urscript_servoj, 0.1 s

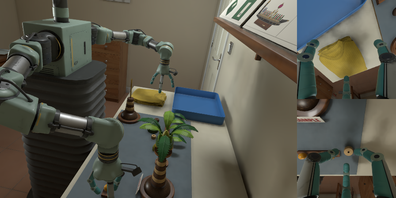R joints 86 73 -110 103 -120 80 -51, 409 -448 68, 0 0 -100, -50 -87 1, 45, tips 0 -31 147, 27 15 147, -27 15 146. L joints 80 60 -86 101 -129 104 -82, 480 361 141, 0 0 -100, 0 -100 0, 142, tips 0 82 147, 71 -41 147, -71 -41 147. Torso joints 430. Base. Camera 571 -909 648, -12 89 -43, 98 18 10
servoj([1.5053, 1.2708, -1.9189, 1.8048, -2.0921, 1.3941, -0.8840]) # right
rq_move(174) # right
set_thumb([0.000, -0.031, 0.147]) # right
set_index([0.027, 0.015, 0.147]) # right
set_middle([-0.027, 0.015, 0.146]) # right
servoj([1.3886, 1.0493, -1.4942, 1.7599, -2.2547, 1.8209, -1.4310]) # left
rq_move(0) # left
set_thumb([0.000, 0.082, 0.147]) # left
set_index([0.071, -0.041, 0.147]) # left
set_middle([-0.071, -0.041, 0.147]) # left
set_torso([0.430])
set_base([0.000, 0.000, 0.0000])

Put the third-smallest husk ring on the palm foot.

servoj([1.5045, 1.2698, -1.9182, 1.8063, -2.0942, 1.3927, -0.8795]) # right
set_index([0.027, 0.015, 0.146]) # right
servoj([1.3885, 1.0485, -1.4944, 1.7582, -2.2543, 1.8207, -1.4319]) # left
